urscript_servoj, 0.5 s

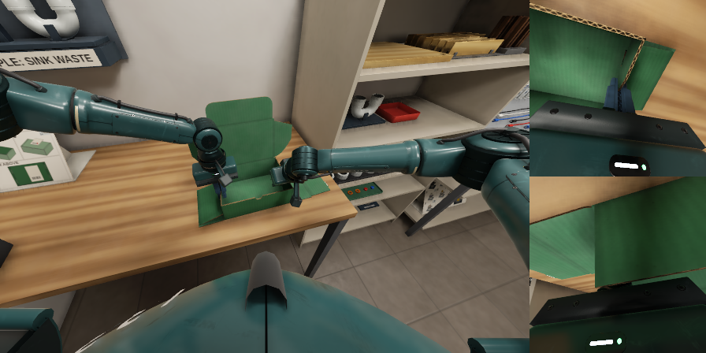R joints 86 29 -106 102 -129 58 -109, 531 -55 20, 52 18 -84, -30 95 1, 3. L joints 107 29 -124 99 102 -63 82, 458 135 38, 0 0 -100, -32 95 0, 3. Torso joints 311. Base. Head 0 45. Camera 109 0 462, 71 0 -71, 1 -100 0
servoj([1.5022, 0.5064, -1.8447, 1.7808, -2.2568, 1.0099, -1.9076]) # right
rq_move(249) # right
servoj([1.8711, 0.5106, -2.1672, 1.7361, 1.7873, -1.1024, 1.4227]) # left
rq_move(249) # left
set_torso([0.311])
set_base([0.000, 0.000, 0.0000])
set_head([0.0057, 0.7849])

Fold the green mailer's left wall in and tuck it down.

servoj([1.4846, 0.5073, -1.8516, 1.7762, -2.2809, 0.9935, -1.8958]) # right
rq_move(255) # right
servoj([1.8643, 0.5594, -2.1672, 1.7642, 1.7680, -1.0669, 1.4083]) # left
rq_move(255) # left
